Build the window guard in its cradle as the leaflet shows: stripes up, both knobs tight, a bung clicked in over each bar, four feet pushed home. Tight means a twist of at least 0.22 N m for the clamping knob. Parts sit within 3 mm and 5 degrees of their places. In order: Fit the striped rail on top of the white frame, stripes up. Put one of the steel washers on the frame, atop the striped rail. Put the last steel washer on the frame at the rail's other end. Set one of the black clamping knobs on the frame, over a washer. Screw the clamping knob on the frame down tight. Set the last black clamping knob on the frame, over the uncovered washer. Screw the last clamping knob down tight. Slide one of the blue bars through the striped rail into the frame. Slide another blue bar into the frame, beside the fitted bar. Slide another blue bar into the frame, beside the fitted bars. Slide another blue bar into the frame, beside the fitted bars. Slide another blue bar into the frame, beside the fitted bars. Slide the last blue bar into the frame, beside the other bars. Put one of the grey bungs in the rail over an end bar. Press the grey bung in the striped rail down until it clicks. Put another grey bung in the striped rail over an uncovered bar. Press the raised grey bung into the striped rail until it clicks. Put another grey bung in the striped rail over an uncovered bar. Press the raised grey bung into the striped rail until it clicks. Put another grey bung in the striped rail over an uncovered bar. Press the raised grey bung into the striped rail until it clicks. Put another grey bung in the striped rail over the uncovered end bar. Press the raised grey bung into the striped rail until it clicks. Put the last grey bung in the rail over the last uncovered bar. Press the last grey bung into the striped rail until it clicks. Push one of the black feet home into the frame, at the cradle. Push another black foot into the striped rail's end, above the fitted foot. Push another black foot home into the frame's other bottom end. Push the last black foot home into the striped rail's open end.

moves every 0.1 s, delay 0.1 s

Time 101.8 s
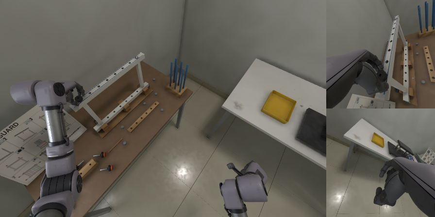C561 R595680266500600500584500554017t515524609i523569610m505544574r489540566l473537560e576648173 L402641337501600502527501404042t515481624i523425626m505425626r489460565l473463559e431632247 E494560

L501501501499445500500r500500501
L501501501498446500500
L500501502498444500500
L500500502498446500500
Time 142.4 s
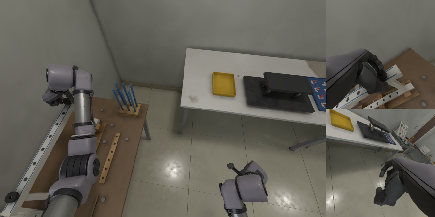C560 R592680270500600500585500552017t515524609i523569610m505544574r489540566l473537560e572648176 L389640341501600501600499507039t515481624i523426625m505426626r489460566l473462559e437614270 E494560

L500498499499469501500t500496500i500504500m500506500
L500499499t500496500i500504500m500506499
Lt500496500i500504500m500506499
Lt500501500i500504500m500501499
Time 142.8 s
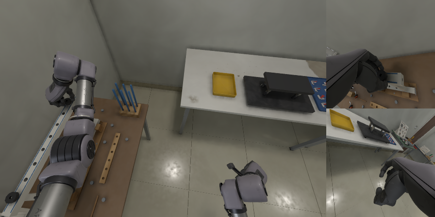C560 R592680270500600500585500552017t515524609i523569610m505544574r489540566l473537560e572648176 L388640341500600500590500543029t515476624i522432625m505433626r489460566l473462559e437605275 E494560

Li500505500
Lt501492498i500502499m500504498
L501501501t502479495i499507498m500510497r500500498l500500498
L501501501500500499500t502475493i499509497m500511496r500500497
Lt502478494i499510497m500511496l500500497
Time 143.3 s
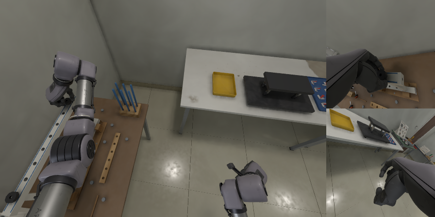C560 R592680270500600500585500552017t515524609i523569610m505544574r489540566l473537560e572648176 L389640341501600500591499542026t515474624i522433625m505433625r489460563l473462558e437605275 E494560

Lt502478494i499511497m500513496r500500497
Lt503477492i499512496m500513495r500500497l500500498
Lt504473490i499514496m500515494l500500498
Lt504471489i499515495m500516493r500500497l500500498
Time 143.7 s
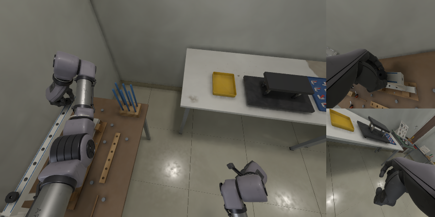C560 R592680270500600500585500552017t515524609i523569610m505544574r489540566l473537560e572648176 L389640341501600500591499542025t514473624i522433625m505434625r489460560l473462555e437605275 E494560

Ll500499498
L500500501500513500500m500516494r500499497l500499498
L501500501501532500500l500499498
L501500501501547500500
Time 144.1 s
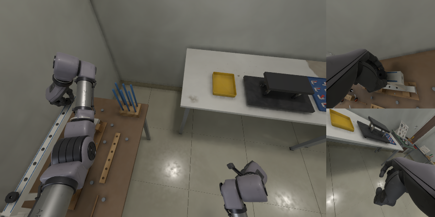C560 R592680270500600500585500552017t515524609i523569610m505544574r489540566l473537560e572648176 L389640341501600500599499516025t514473624i522433625m505434625r488459557l473461552e437612272 E494560

L501500501501554501500r500499499l500499498
L501500501501555501500
L501500500501555501500
L500500500501555500500r500499499l500499500
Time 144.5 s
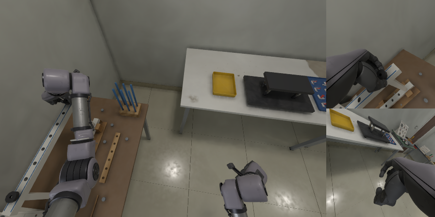C560 R592680270500600500585500552017t515524609i523569610m505544574r489540566l473537560e572648177 L389640341500600500587500451025t514473624i522434625m505434625r488458556l472460551e434627259 E494560

L500500500501555500500
L500500500501554500500
L500499500501554500500
L500499500500554500500
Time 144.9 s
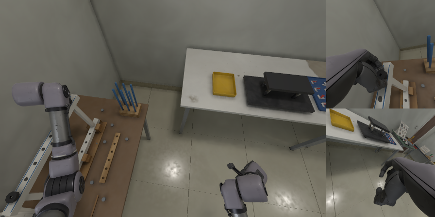C560 R592680270500600500585500552017t515524609i523569610m505544574r489540566l473537560e572648176 L389640341500600500527500404025t515474624i522434625m505435625r488457556l472459551e419631250 E494560

L499499500500553499500
L499499500500554499500
L498499500501554499500
L498499500501552499500t501485496i499507498m500507497
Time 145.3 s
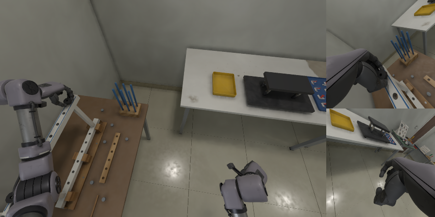C560 R592680270500600500585500552017t515524609i523569610m505544574r489540566l473537560e572648176 L389640340499600500446500416024t516474624i522434625m505435625r488457555l472459551e407621252 E494560

L498499500500550499500t499500500i500501500m500501500
L499499500500543499500t500501500i500499500m500499500
L501499500500526500500
L500500499500505500500t500500499i500499500m500499500
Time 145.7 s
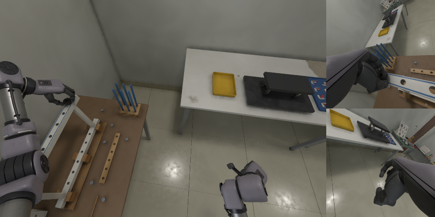C560 R592680270500600500585500552017t515524609i523569610m505544574r489540566l473537560e572648176 L388640341501600501413501452029t516476624i522432625m505433625r488457555l472459551e406604264 E494560

L500501499500480500500t500500499i500499500m500499500
L500501499500461500500t500504500i500495500m500495500r500500501
L501500499499451500500t500507500i501493500m500492500r500502505l500502504
L502500500500447499500r500501505l500501504
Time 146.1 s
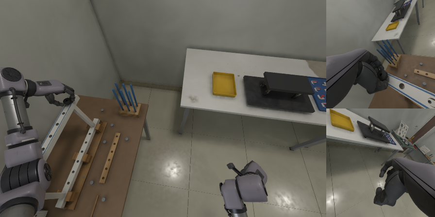C560 R592680270500600500585500552017t515524609i523569610m505544574r489540566l473537560e572648176 L389640340500600500450500414039t515481624i523426625m505427625r488459558l472461553e405617254 E494560

L502500501500445499500t500502500r500501505l500501504
L501501500500446500500i500500501m500499500r500501506l500501504
L501500501500445500500l500501504
L501500502500444500500i500501500l500501503
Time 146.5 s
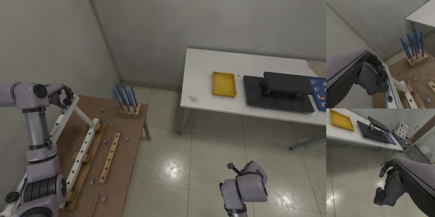C560 R592680270500600500585500552017t515524609i523569610m505544574r489540566l473537560e572648176 L389640341501600500515500401042t515482624i523425626m505425625r489460564l473462558e415629249 E494560

L500500501499446500500l500501502
L500500501499446501500r500500501
L500500501499445501500
L501501501498445501500
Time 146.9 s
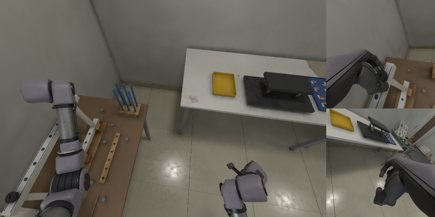C560 R592680270500600500585500552017t515524609i523569610m505544574r489540566l473537560e572648176 L389640341502600501580499440041t515482624i523426625m505425625r489460566l473463560e431629257 E494560

L500500501498446501500
L500500501498445501500i500501500m500502500
L500500501499447500500t500496501i500505500m500505500
L499500501499448500500m500505500
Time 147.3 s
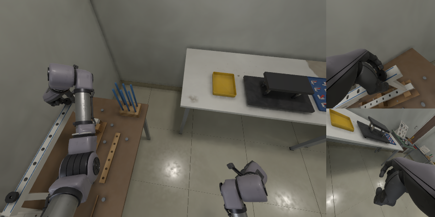C560 R592680270500600500585500552017t515524609i523569610m505544574r489540566l473537560e572648176 L389641341501600501598499520037t515480624i523428625m505428625r489460566l473463560e437616269 E494560

L499499500499463500500t500496500i500505500m500505500
L500498499499483500500t500495500i500505500m500505500
L501500499499496500500t499495500i500505500m500501500
Li500505500
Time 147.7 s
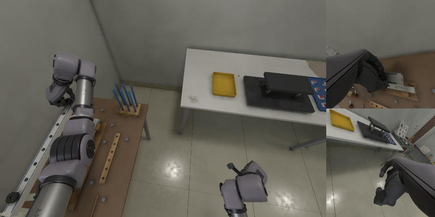C560 R592680270500600500585500552017t515524609i523569610m505544574r489540566l473537560e572648176 L389640341501600500590499543029t515476625i522433626m505431626r489460566l473463560e437605275 E494560

Lt500497499i500501500m500503499
Lt501486496i499507498m500509497r500500498l500500498
L500501499t502482494i499509497m500511496r500500497
Lt502479494i499511497m500511496l500500497
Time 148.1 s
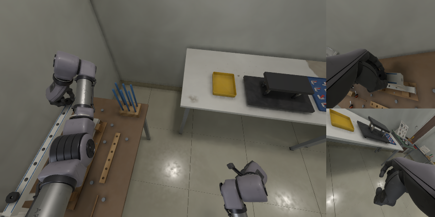C560 R592680270500600500585500552017t515524609i523569610m505544574r489540566l473537560e572648176 L389640341501600500591499542026t515474624i522434625m505432625r489460564l473463558e437605275 E494560

L500501500500515500500t502479494r500500497
L501500500500534500500i499510497r500500497l500500498
L501500499501548500500m500511496l500500498
L501500498501554501500t501477492i499511496m500512495r500500497l500500498
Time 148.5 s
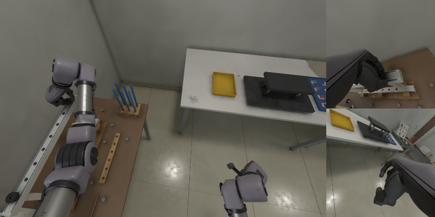C560 R592680270500600500585500552017t515524609i523569610m505544574r489540566l473537560e572648176 L389640341501600500600499505025t516473624i522435625m505432625r489460561l473463556e437617268 E494560

L500500498501555501500t501474491i499513496m500514495l500500498
L500500498500554501500t501472489i499515495m500515494r500499497l500499498
L499500498500554500500t501472490l500499498
L499499498501555500500r500499498l500499498
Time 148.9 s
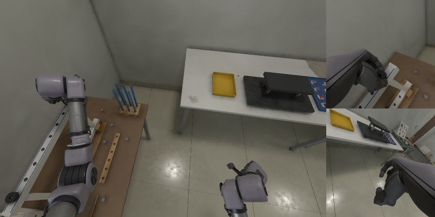C560 R592680270500600500585500552017t515524609i523569610m505544574r489540566l473537560e572648176 L389641341500600500576500434024t517472624i522434625m505432625r488459558l473462553e431630256 E494560

L499499498501556500500r500499498
L499499499501555500500
L498499499500554500500r500498499l500499499
L498499499501554499500
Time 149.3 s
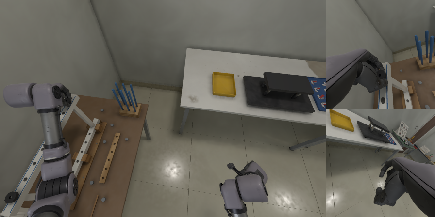C560 R592680270500600500585500552017t515524609i523569610m505544574r489540566l473537560e572648176 L389641340500600500507500400024t517472624i522435625m505432625r488458556l473461552e415629249 E494560

L499499499501555499500
L498499499501555499500t500474490i499514495l500499500
L498499500501553499500t500487497i500507498m500507498
L498499501500550499500t501500500i500500501m500500501l500501500
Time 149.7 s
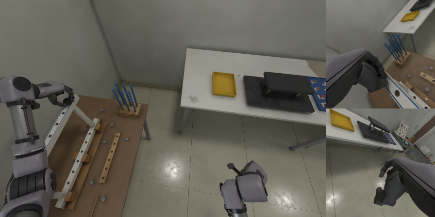C560 R592680270500600500585500552017t515524609i523569610m505544574r489540566l473537560e572648176 L388641340500600500430500429025t517473624i522435625m505433625r488457556l472460551e405617255 E494560

L500499501500542499500t500501500i500499500m500499500l500501500
L501499500500525499500i500499500
L500499500500503500500t498500499m500498499
L500500500500477500500t499500500i500499500m500498500
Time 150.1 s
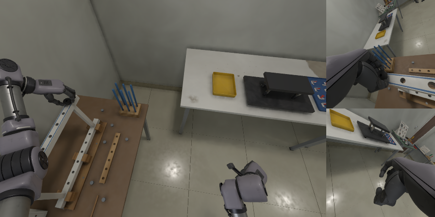C560 R592680270500600500585500552017t515524609i523569610m505544574r489540566l473537560e572648176 L388640340500600500415500448029t517476624i522432625m505431625r488457556l472461551e406605263 E494560

L500500500500460500500t499505500i500495500m500495500r500501501l500500501
L501500499500450499500t499507500i501492499m500494500r500502505l500501504
L501500500500447499500t499505500i501493499m500496500r500501505l500501506
L502501501500445499500i500497500m500498500r500501505l500502505
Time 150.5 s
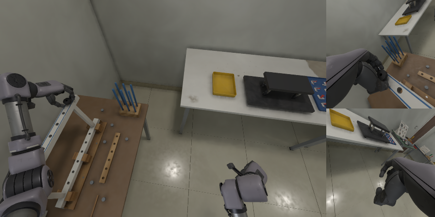C560 R592680270500600500585500552017t515524609i523569610m505544574r489540566l473537560e572648176 L388640340500600500460500408041t516481624i523425625m505426625r488458560l473462555e406622251 E494560

L502501501500445500500r500501505l500501504
L501500501500445500500r500501505l500500503
L501500501499446500500r500501504
L500500501499445500500
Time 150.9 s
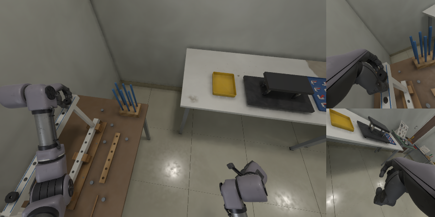C560 R592680270500600500585500552017t515524609i523569610m505544574r489540566l473537560e572648176 L389640340501600501536500407042t516482624i523425625m505425625r489459565l473462559e420631250 E494560

L501501502499446500500
L500501502499446501500
L500501501498445501500
L500500501498444500500
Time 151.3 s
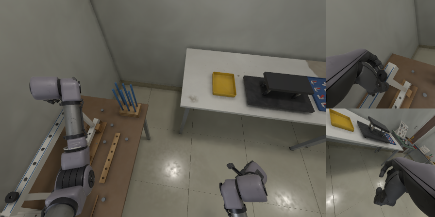C560 R592680270500600500585500552017t515524609i523569610m505544574r489540566l473537560e572648176 L389641341501600502590499457042t516482624i523425625m505425625r489460566l473462559e434627260 E494560

L500500501498445500500t499499500i500501500m500501500
L500499501498448500500t499495500i500505500m500505500
L500499500498449500500
L500499500499465501500t500496500i500505500m500505500
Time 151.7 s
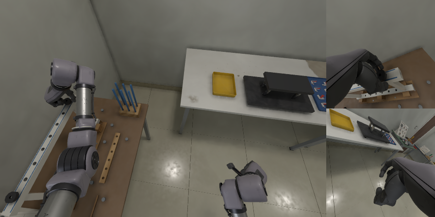C560 R592680270500600500585500552017t515524609i523569610m505544574r489540566l473537560e572648176 L389641341501600501595498531034t515478624i523429625m505429625r489460566l473462559e437610273 E494560

L500499500499485501500t500496500i500505500m500505500
L501501499i500505500m500505500
Lt500496500i500505500m500499500
Lt500501500i500502500m500499500
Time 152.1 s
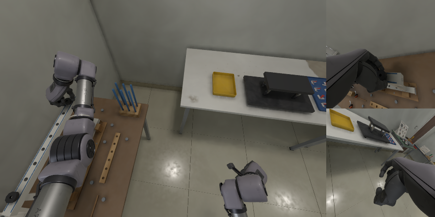C560 R592680270500600500585500552017t515524609i523569610m505544574r489540566l473537560e572648176 L389640341500600500590500543027t515475624i522434626m505432625r489460566l473462559e437605275 E494560

Lt501490498i500504499m500506498r500500499l500500499
Lt502480494i499510497m500511496r500500497l500500497
L500500500500502500500t502481495i499509497m500510497
L500500500500517500500t502480494i499510497m500510496r500500497
L501500500500536500500r500500497l500500498
L501500499500549500500t502480494i499511497m500511496l500500498
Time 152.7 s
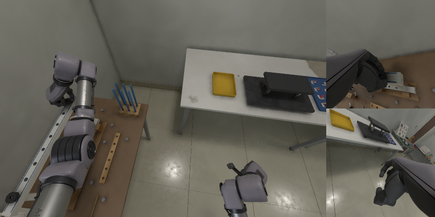C560 R592680270500600500585500552017t515524609i523569610m505544574r489540566l473537560e572648176 L389641341501600500598499520024t515473624i522434625m505433625r489460562l473462556e437613271 E494560

L501500499500553500500t502477492i499512496m500512495r500500497l500500498
L500500499501554500500t502474491i499514496m500513495r500499497l500499498
L500500499501554501500t502472489i499515495m500514494l500499498
L500499499501554501500t502472490r500499497l500499498
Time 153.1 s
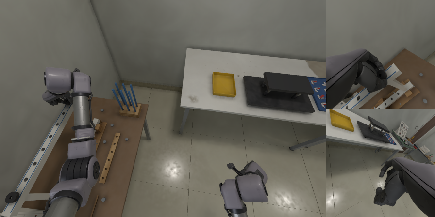C560 R592680270500600500585500552017t515524609i523569610m505544574r489540566l473537560e572648176 L389641341501600500590499456024t515473624i522434625m505433625r488459559l473462554e433628258 E494560

L499499499500554500500r500499498l500499498
L499499499500554500500t502473490m500515494r500499498
L499499499501556500500
L499499499501555499500
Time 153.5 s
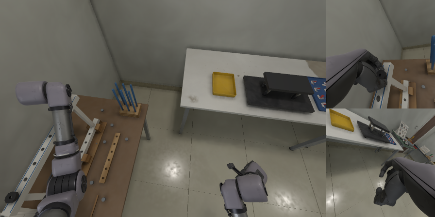C560 R592680270500600500585500552017t515524609i523569610m505544574r489540566l473537560e572648176 L389641341499600500533500406024t515473624i522435625m505433625r488458556l472461552e419631250 E494560

L498499499500554499500
L498499500500553499500
L498499500500554499500t502475491i499513496m500513495r500499500l500499499
L498499500500553499500t501488497i500506498m500506498
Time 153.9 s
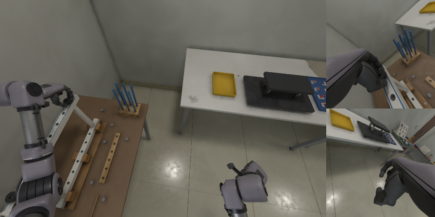C560 R592680270500600500585500552017t515524609i523569610m505544574r489540566l473537560e572648176 L389641340499600500450499414024t515473624i522435625m505433625r488458556l472460551e406620252 E494560

L498499501500551499500t500499500i500499500m500499500r500501500l500501500
L499499501500540499500t500501500r500501500l500501501
L501499500500521499500i500499500m500499500
L501499500500497499500t499499499i500499500m500499500
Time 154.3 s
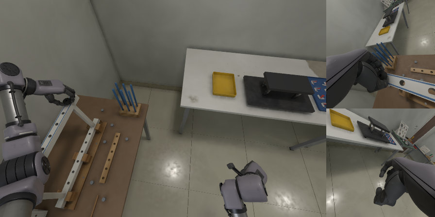C560 R592680270500600500585500552017t515524609i523569610m505544574r489540566l473537560e572648176 L388641340500600501413500450028t516476624i522433625m505432625r488458556l472461551e406605263 E494560

L500500500499473499500t499500499i500498500m500498500
L500500500499457499500t498504500i501494500m500494500r500500502l500500501
L501500499500449499500t499507500i501492500m500493500r500501505l500501504
L502500500500447499500t500505500m500495500r500501505l500502505
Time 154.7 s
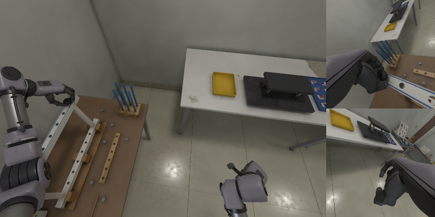C560 R592680270500600500585500552017t515524609i523569610m505544574r489540566l473537560e572648176 L388640340500600500446500416037t515479624i523427625m505427625r488458558l473461553e406619253 E494560

L502501500500445499500t500502500i500497500r500501506l500501505
L501500501500445500500r500501505l500501504
L500500501500446500500i500501500r500501504
L500500502499444500500
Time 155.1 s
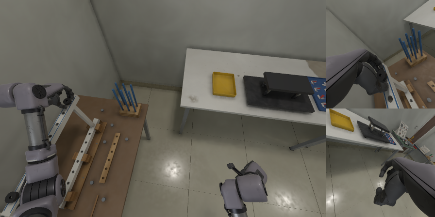C560 R592680270500600500585500552017t515524609i523569610m505544574r489540566l473537560e572648176 L389640340501600501520501402042t515481624i523424625m505425625r489460565l473463559e417630249 E494560

L500500502499445500500r500500501
L501500501499445500500
L500501501499445501500
L500501501498445501500
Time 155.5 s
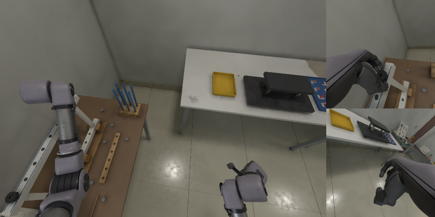C560 R592680270500600500585500552017t515524609i523569610m505544574r489540566l473537560e572648176 L389641341502600501578500437041t515481624i523425625m505425625r489460566l473463559e432629257 E494560

L500500502498446500500
L500499501498446500500t500498500i500502500m500502500
L500499501498447500500t500496500i500504500m500505500
L500499500499452500500i500504500
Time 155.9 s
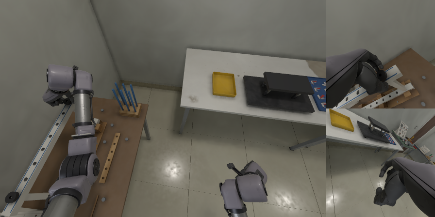C560 R592680270500600500585500552017t515524609i523569610m505544574r489540566l473537560e572648176 L389641341501600501599499516038t515480624i523427625m505427625r489460566l473463559e437615270 E494560

L500499500499469500500t500496500i500504500m500505500
L500500499499487500500i500504500m500505500
Lt500497500i500504500m500505500
Lt500497500i500504500m500499500
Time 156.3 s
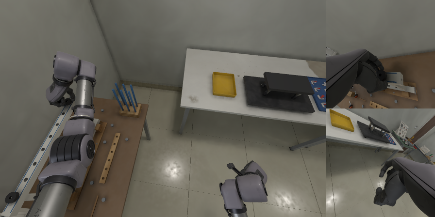C560 R592680270500600500585500552017t515524609i523569610m505544574r489540566l473537560e572648176 L389641341501600501590499543029t515476624i522432625m505432625r489460566l473463559e437605275 E494560

Lt500501500i500505500m500498500
Lt501496500i500502500m500504499
Lt501485496i499507497m500510497r500500498l500499498
Lt502482496i499507498m500510497r500500497l500500497
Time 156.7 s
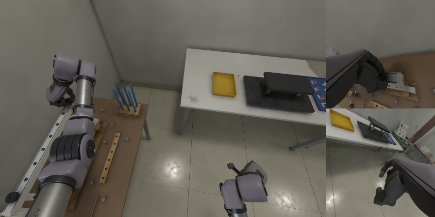C560 R592680270500600500585500552017t515524609i523569610m505544574r489540566l473537560e572648176 L389641341501600500590499543027t515475624i522433625m505433625r489460565l473463559e437605275 E494560

Lt501485496m500507498
Lt501482495i499509498m500509497r500500497l500500498
Lt501480494i499510497m500510496r500500497l500500498
L500500501500511500500t501479494i499511497m500512496l500500498
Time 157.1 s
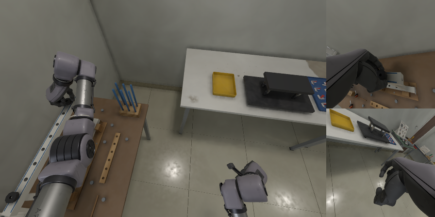C560 R592680270500600500585500552017t515524609i523569610m505544574r489540566l473537560e572648176 L389641341501600500590499543026t515474624i522434625m505433625r489460561l473462555e437605275 E494560

L501500501500531500500r500500497l500500498
L501500500501546501500l500499498
L501500499501552501500t503478493i499512496m500513495r500499497l500499498
L500500499501554501500t503475492i499513496m500514495l500499498
